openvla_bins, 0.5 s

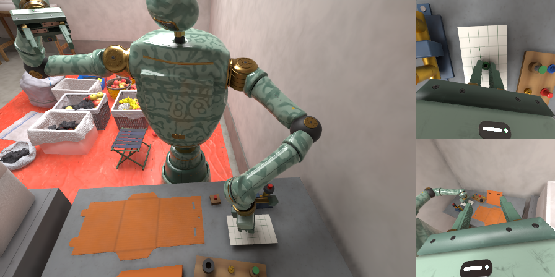R -388 -233 495, 54 78 -30, -80 38 -47, 62. L 147 302 676, 28 76 59, -21 65 -73, 16. Base. Camera 709, 6 -74 -67

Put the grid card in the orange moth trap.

122 214 149 150 71 139 110 76 97 104 123 175 171 0 128 128 128
